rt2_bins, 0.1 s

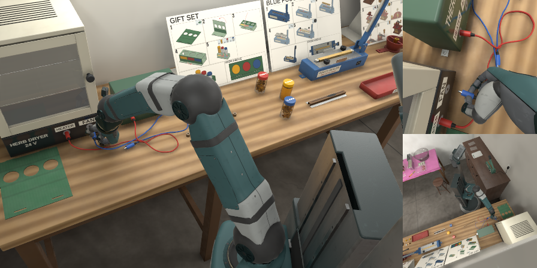R 561 -376 35, 83 -16 -54, -56 -20 -80, 0, tips 17 35 106, 19 56 107, 6 45 63. Base. Camera 208 396 858, 0 -71 -70, -100 -6 6

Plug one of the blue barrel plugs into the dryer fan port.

0 128 128 128 128 128 128 255 128 128 128 128 128 128 128 128 128 128 128 128
